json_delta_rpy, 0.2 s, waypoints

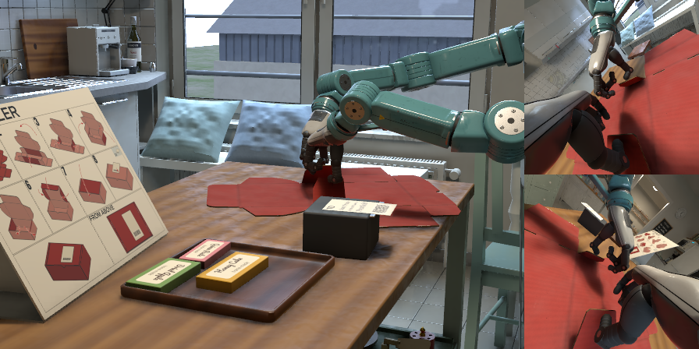R 641 -61 898, 7 11 -99, 56 82 13, 27, tips 16 18 106, 16 76 108, 7 43 74. L 643 49 898, 7 -11 -99, -54 83 -13, 27, tips 16 -18 107, 16 -76 108, 6 -43 74. Base. Camera 873 1628 1253, -6 -98 -21, -100 7 0

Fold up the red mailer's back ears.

{"right": {"position": {"x": 3.7, "y": 5.6, "z": -12.0}, "rotation": {"roll": 0.0, "pitch": 0.0, "yaw": -9.5}, "thumb": {"thumb_x": 0.6, "thumb_y": 0.6, "thumb_z": 0.0}, "index": {"index_x": -0.4, "index_y": 0.3, "index_z": 0.1}, "middle": {"middle_x": 0.0, "middle_y": 0.0, "middle_z": 0.1}}, "left": {"position": {"x": 3.9, "y": -5.0, "z": -11.0}, "rotation": {"roll": 0.0, "pitch": 0.0, "yaw": 9.5}, "thumb": {"thumb_x": 0.1, "thumb_y": 0.2, "thumb_z": 0.2}, "index": {"index_x": 0.0, "index_y": -0.1, "index_z": 0.0}, "middle": {"middle_x": 0.0, "middle_y": 0.0, "middle_z": 0.1}}, "base": {"forward": 0.0, "left": 0.2, "turn_left": 0.0}}
